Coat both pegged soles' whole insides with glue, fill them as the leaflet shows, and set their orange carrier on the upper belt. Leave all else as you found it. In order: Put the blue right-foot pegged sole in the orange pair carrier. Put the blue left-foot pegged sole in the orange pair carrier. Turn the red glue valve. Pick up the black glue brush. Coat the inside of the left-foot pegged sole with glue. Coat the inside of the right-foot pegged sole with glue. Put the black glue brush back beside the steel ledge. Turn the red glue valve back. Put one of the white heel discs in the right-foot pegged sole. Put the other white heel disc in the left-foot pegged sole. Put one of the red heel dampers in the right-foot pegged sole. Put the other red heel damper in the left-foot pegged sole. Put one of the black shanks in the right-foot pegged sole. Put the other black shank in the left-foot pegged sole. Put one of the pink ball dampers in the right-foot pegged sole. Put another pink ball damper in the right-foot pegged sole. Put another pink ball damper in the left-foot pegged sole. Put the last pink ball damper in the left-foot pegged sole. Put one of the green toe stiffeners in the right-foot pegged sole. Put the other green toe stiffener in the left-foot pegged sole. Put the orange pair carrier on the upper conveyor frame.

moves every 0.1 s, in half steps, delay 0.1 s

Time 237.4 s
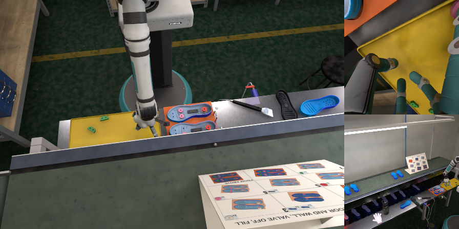C564 R469749363485597522405492471031t500477646i613464629m514519646r486519646l387463629e475600400

R499500503
R492500508
R484500514
R480500515
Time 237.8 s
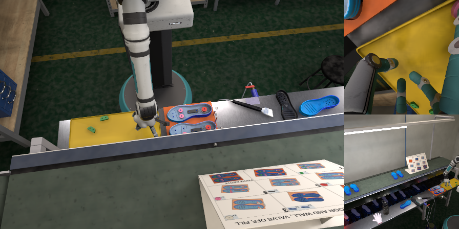C564 R469749364486597521405492471031t500477646i613463629m514519646r486519646l387463629e474600400

R480500515i499500501
R480498515
R481498517
R487500510
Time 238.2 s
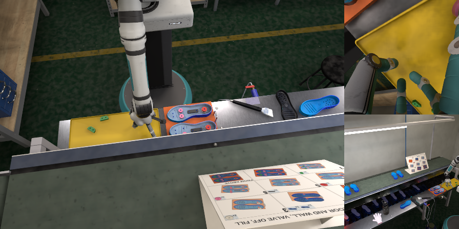C564 R464749367486597521405492471031t500477646i614463628m514519646r486519646l387463629e472598401

R495498504
R499488503
R499476503
R500464500
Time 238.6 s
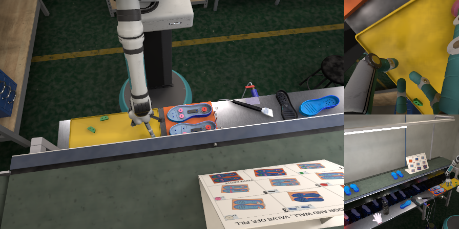C564 R463748368485597521405492471031t500477646i613463629m514519646r486519646l387463629e471596402

R506460493499500498500
R529468466491500495500
R550482441484500489500
R564490431478500484500
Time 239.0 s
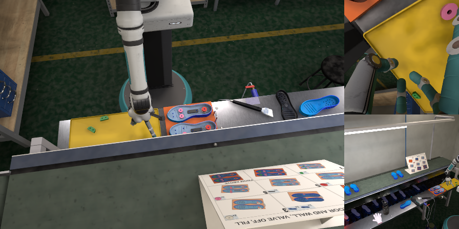C564 R467741363488598517404493471031t500477646i613463629m514519646r486519646l387463629e473593404

R561496434474500481500
R547504447478500485500
R531512462485500491500
R517510479
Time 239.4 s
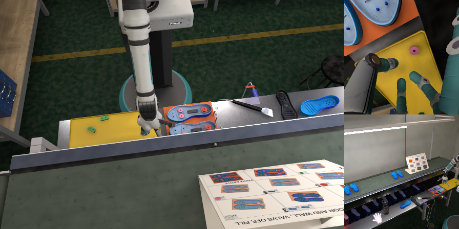C564 R480742349499600502404499472031t500477646i613463629m514519646r486519646l387463629e476594403

hold
hold
hold
R495514493499492498500
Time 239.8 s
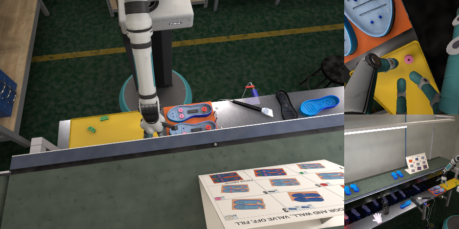C564 R481743347500600500404500472031t500477646i613463629m514519646r486519646l387463629e476595403

R493530484500486500500
R494544481500486500500
R495550485500488500500
R497540493
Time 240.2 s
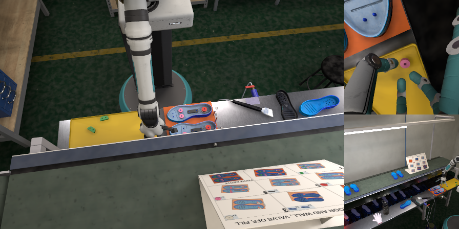C564 R480749344500600500406500465031t500477646i613463629m514519646r486519646l387463629e476600399

R497522499t500501500m499499500r501500500
R499506503t500504500m498496500r503497500
hold
Rt500504500m498497500r502497500
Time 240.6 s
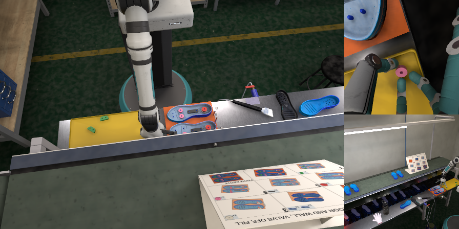C564 R480754343500600500408500462026t500479646i613463629m512517646r488517646l387463629e476605397

Rt500504500m497497500r502496500
Rt500502500m499499500r501498500
Rt500502499i499501501m498498499r501498499l501501501
Rt500503498i496502504m498497498r501498498l504502504
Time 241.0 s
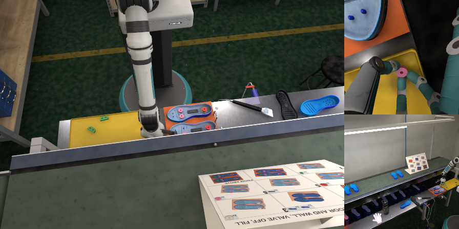C564 R480754343500600500408500462020t500482646i613463629m511515646r489514646l387463629e476605397

R499498503t500504498i494502505r502498498l506502505
R499478503i494502505r502498499l506502505
R503452503t500503499i495501504l505501504
R522428510499502498500i494502504l506502504
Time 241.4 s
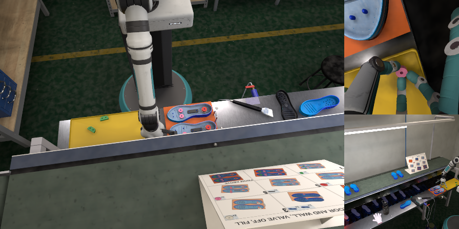C564 R480753343500600500408500462018t500483646i607465634m510514646r490514645l393465634e476604397

R546420521500506500500
R575442532500508500500i496501503l505501503
R597474543500508500500i496501503l504501503
R605498546500508500500
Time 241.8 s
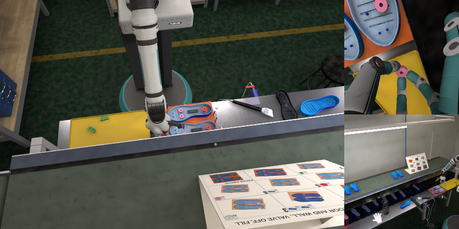C564 R493738349500600500406500466018t500483646i601467639m510514646r490514646l399467639e484591407

R603512545502508499500i498501501
R576526534502506499500
R546532521499504498500
R518522512499502498500
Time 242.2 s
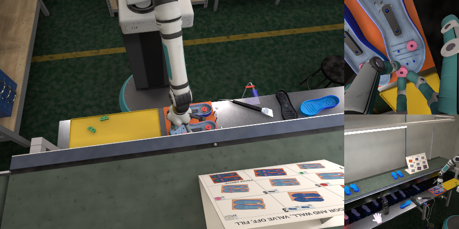C564 R511741356499600500404499471018t500483646i598468641m510514646r490514646l402468641e493593408

R504506505
hold
hold
R506508493
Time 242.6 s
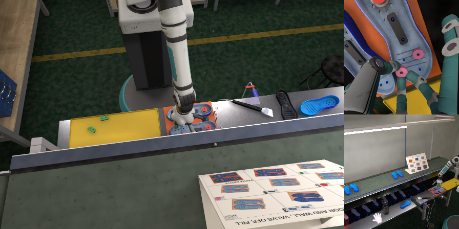C564 R514744357500600500404500471018t500483646i598468640m510514646r490514646l402468641e495594407

R511518486
R509520490
R501514497
R498508501499502498500
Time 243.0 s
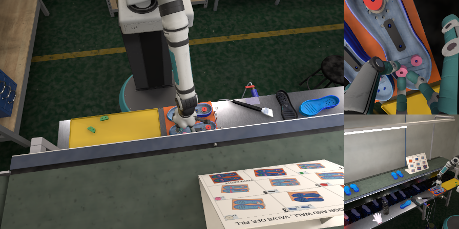C564 R515748355500600500404500471018t500483646i598468640m510514646r490514646l402468641e496598405

R497508503
R496508502500500500500
R498506501
hold
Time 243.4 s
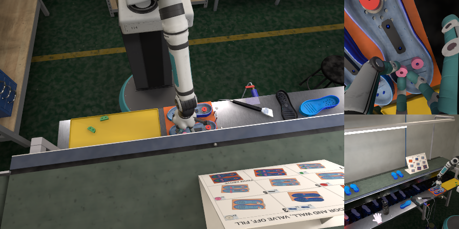C564 R515750355500600500404500472018t500483646i598468640m510514646r490514646l402468641e497599404

R499500503
hold
hold
Ri499500500m499498500r501499500
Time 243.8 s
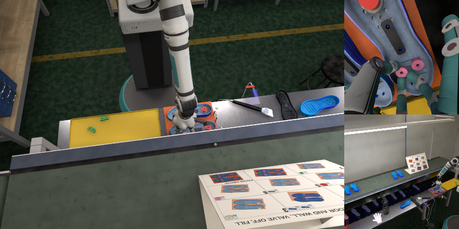C564 R515750355500600500404500472018t500483646i598468640m510514646r490514646l402468641e497600404

R498500501t500501500i499500500m500499500r500499500
Rt500499500i501500500m500500499r500500499
Ri501500500m500500499r500500499
Rt500499500m501501500r499501500
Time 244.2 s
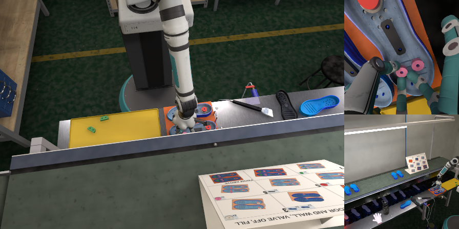C564 R515751355500600500404500472020t500482646i599468640m511514646r490514646l402468641e497600404

Rt500499500
R498494501t500499500m501501500r499501500
R496486502t500498500i503499498m501501500r499501500l497499498
R495468502t500495500i508497494m503504500r497504500l491497494
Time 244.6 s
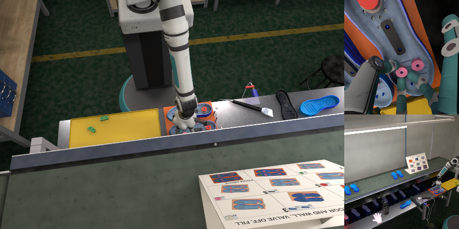C564 R516750355500600500404500472022t500481646i599468640m511515646r489515646l402468641e497599404

R488450503i511496492l489497492
R453444503500492500500i510497492r498503501l491497492
R413450505500484500500m501502501l494498494
R385470507500478500500i503499497l496499496
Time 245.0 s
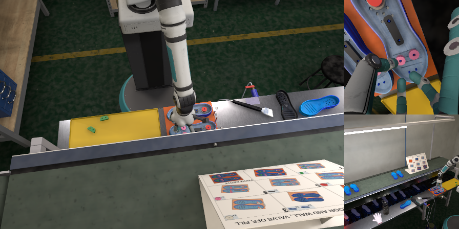C564 R509740356500600500405500468031t500476646i610464632m514519646r486519646l391465633e490590409

R374490507500476500500l497499497
R370498507501476502500
R372498506501476502500i504499496
R371500509501476502500
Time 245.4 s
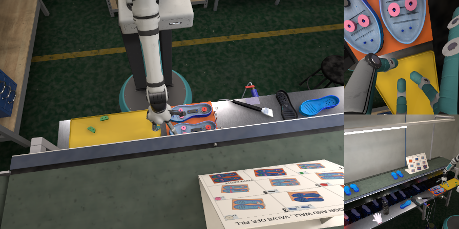C564 R482738357500600500412500452032t500476646i610464632m514520647r486519647l388464629e475587409

R371500509500476500500l499500500
R372498508500476500500
R372498508501476502500i502499498
R372500508499476503500
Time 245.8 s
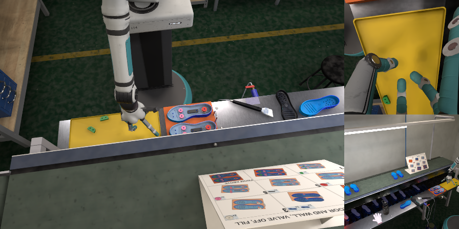C564 R458738358501600500421501439032t500476646i611464631m514520647r486519647l386463628e463587409

R372500508499476503500i503499497
R372498508501476502500
R372498506501476502500
R372502508501476502500
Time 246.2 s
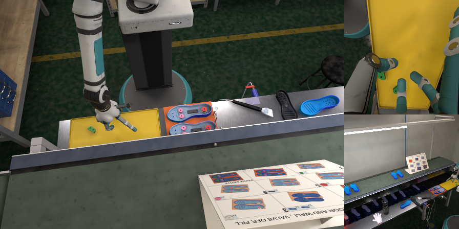C564 R427738359501600500435501424032t500476646i611464631m514520647r486519647l387463629e444590411

R379508507499476503500
R407518506498482501500
R438526503500490500500
R470518502501496502500
